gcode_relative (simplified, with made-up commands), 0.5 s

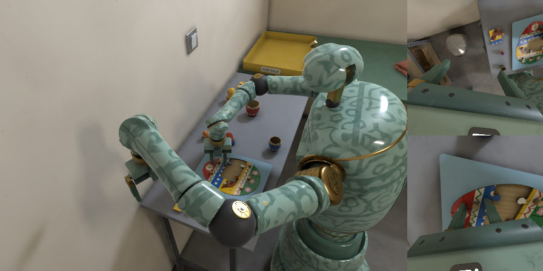R 503 28 30, 1 0 -100, -92 -40 -1, 42. L 520 398 309, 0 -1 -100, -48 -88 1, 110. Base. Camera 150 748 939, 36 -63 -68, -90 -43 -8

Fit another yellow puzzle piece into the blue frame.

T1 G91 G1 X-0.6 Y-5.6 Z41.2
